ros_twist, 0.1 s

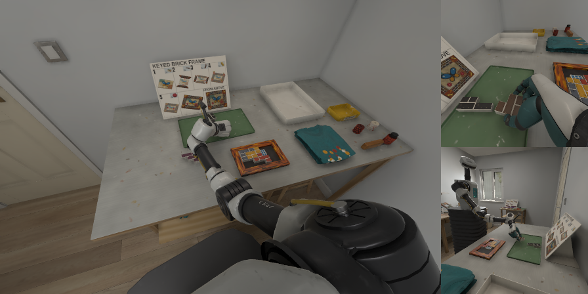R 632 -349 58, 62 -17 -77, -25 -97 1, 30, tips 15 15 124, 15 75 125, 6 44 64, -10 42 57, -22 41 51. Base. Camera 74 -40 663, 56 -31 -77, -48 -88 1

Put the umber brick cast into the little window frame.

twist: {linear: {x: -0.166, y: -0.126, z: 0.103}, angular: {x: -0.49, y: 0.10, z: -0.43}}
gripper: {position: 0.015}
thumb: {thumb_x: 0.000, thumb_y: 0.000, thumb_z: 0.000}
index: {index_x: 0.000, index_y: 0.000, index_z: 0.000}
middle: {middle_x: 0.000, middle_y: 0.000, middle_z: 0.000}
ring: {ring_x: 0.000, ring_y: 0.000, ring_z: 0.000}
little: {little_x: 0.000, little_y: 0.000, little_z: 0.000}
cmd_vel: {linear: {x: 0.000, y: 0.000}, angular: {z: 0.00}}
